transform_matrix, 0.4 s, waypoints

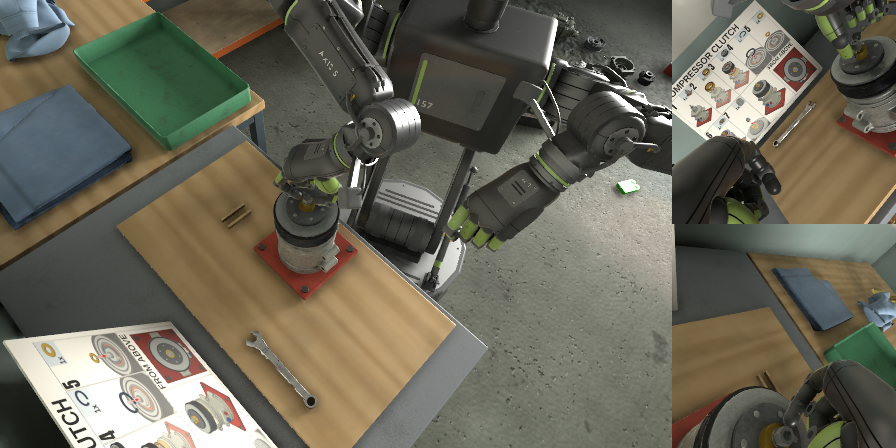R 447 -163 200, -1 3 -100, 8 -100 -3, 9, tips 17 30 106, 18 64 108, 6 45 63, -10 43 56, -22 42 50. L 424 95 245, 0 -1 -100, -77 64 -1, 21, tips 16 -22 106, 17 -72 108, 6 -44 74, -10 -40 66, -21 -39 59. Camera 811 -13 799, -49 -13 -86, -37 93 7
right matrix: 0.997 0.075 -0.011 0.447 0.076 -0.997 0.029 -0.163 -0.009 -0.030 -1.000 0.200; gripper: 0.009; thumb: 0.017 0.030 0.106; index: 0.018 0.064 0.108; middle: 0.006 0.045 0.063; ring: -0.010 0.043 0.056; little: -0.022 0.042 0.050
left matrix: -0.643 -0.766 0.001 0.424 -0.765 0.643 -0.012 0.095 0.009 -0.008 -1.000 0.245; gripper: 0.021; thumb: 0.016 -0.022 0.106; index: 0.017 -0.072 0.108; middle: 0.006 -0.044 0.074; ring: -0.010 -0.040 0.066; little: -0.021 -0.039 0.059

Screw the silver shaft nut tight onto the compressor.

right matrix: 0.545 0.838 -0.017 0.449 0.838 -0.545 0.023 -0.166 0.010 -0.027 -1.000 0.200; thumb: 0.018 0.029 0.106; middle: 0.006 0.044 0.073; ring: -0.010 0.041 0.064; little: -0.021 0.040 0.058
left matrix: -0.643 -0.766 0.001 0.424 -0.766 0.643 -0.010 0.095 0.007 -0.007 -1.000 0.245; gripper: 0.022; thumb: 0.016 -0.021 0.106; index: 0.017 -0.073 0.108; middle: 0.006 -0.044 0.073; little: -0.022 -0.039 0.059
